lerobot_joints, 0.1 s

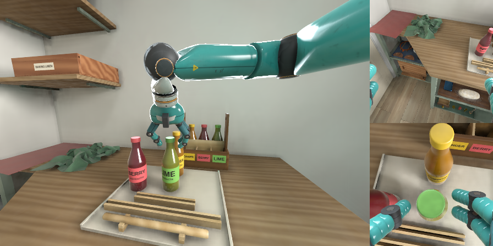R joints 83 63 -72 112 -119 92 14, 509 -258 176, 40 -30 -87, -60 -80 0, 49, tips 0 -34 145, 12 33 146, -12 32 146. L joints 22 71 27 131 -91 78 -79, 416 295 374, 70 -45 -56, -55 -83 -3, 126, tips 0 75 145, 12 -74 147, -12 -74 147. Torso joints 486. Base. Head -39 9. Camera 181 -58 300, 77 -61 -16, -62 -78 0
{"right_j1.pos": 82.7, "right_j2.pos": 63.3, "right_j3.pos": -72.3, "right_j4.pos": 112.3, "right_j5.pos": -118.5, "right_j6.pos": 92.4, "right_j7.pos": 14.1, "right_grip.pos": 39, "right_thumb_x.pos": 0.0, "right_thumb_y.pos": -33.8, "right_thumb_z.pos": 145.2, "right_index_x.pos": 11.5, "right_index_y.pos": 32.6, "right_index_z.pos": 146.5, "right_middle_x.pos": -11.5, "right_middle_y.pos": 32.5, "right_middle_z.pos": 146.0, "left_j1.pos": 21.6, "left_j2.pos": 71.0, "left_j3.pos": 26.8, "left_j4.pos": 130.6, "left_j5.pos": -91.4, "left_j6.pos": 78.1, "left_j7.pos": -78.9, "left_grip.pos": 100, "left_thumb_x.pos": 0.0, "left_thumb_y.pos": 75.1, "left_thumb_z.pos": 145.4, "left_index_x.pos": 11.5, "left_index_y.pos": -74.1, "left_index_z.pos": 146.5, "left_middle_x.pos": -11.5, "left_middle_y.pos": -74.1, "left_middle_z.pos": 146.5, "t1.pos": 485.5, "forward.pos": 0.0, "left.pos": 0.0, "turn_left.pos": 0.0, "pan.pos": -38.5, "tilt.pos": 9.3}

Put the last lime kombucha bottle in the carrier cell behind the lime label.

{"right_j1.pos": 82.7, "right_j2.pos": 63.3, "right_j3.pos": -72.3, "right_j4.pos": 112.4, "right_j5.pos": -118.6, "right_j6.pos": 92.3, "right_j7.pos": 14.1, "right_grip.pos": 27, "right_thumb_x.pos": 0.0, "right_thumb_y.pos": -22.8, "right_thumb_z.pos": 145.2, "right_index_x.pos": 11.5, "right_index_y.pos": 20.6, "right_index_z.pos": 146.5, "right_middle_x.pos": -11.5, "right_middle_y.pos": 21.5, "right_middle_z.pos": 146.0, "left_j1.pos": 21.6, "left_j2.pos": 71.0, "left_j3.pos": 26.8, "left_j4.pos": 130.6, "left_j5.pos": -91.4, "left_j6.pos": 78.1, "left_j7.pos": -78.9, "left_grip.pos": 100, "left_thumb_x.pos": 0.0, "left_thumb_y.pos": 75.2, "left_thumb_z.pos": 145.4, "left_index_x.pos": 11.5, "left_index_y.pos": -74.1, "left_index_z.pos": 146.5, "left_middle_x.pos": -11.5, "left_middle_y.pos": -74.1, "left_middle_z.pos": 146.5, "t1.pos": 485.5, "forward.pos": 0.2, "left.pos": 0.2, "turn_left.pos": 0.0, "pan.pos": -38.4, "tilt.pos": 9.4}
